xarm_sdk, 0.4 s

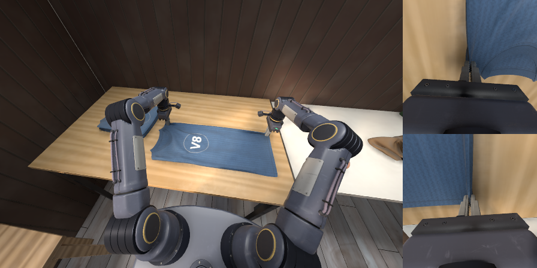R 633 -313 27, 0 0 -100, 100 0 0, 4. L 635 314 26, 0 0 -100, -100 0 0, 3. Base. Head 8 50. Camera 51 11 657, 64 9 -77, 14 -99 0
right.set_servo_cartesian([632.9, -312.7, 27.2, 179.9, -0.2, 90.3])
right.set_gripper_position(32)
left.set_servo_cartesian([635.2, 314.5, 26.5, 179.9, 0.0, -90.0])
left.set_gripper_position(26)
base.move(0.0, 0.0, 0.0)
head.move(8.1, 49.9)

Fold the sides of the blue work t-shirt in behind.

right.set_servo_cartesian([635.3, -313.2, 27.1, 179.8, -0.1, 90.3])
right.set_gripper_position(42)
left.set_servo_cartesian([637.5, 314.5, 26.2, 180.0, 0.1, -90.0])
left.set_gripper_position(0)
head.move(7.9, 49.9)
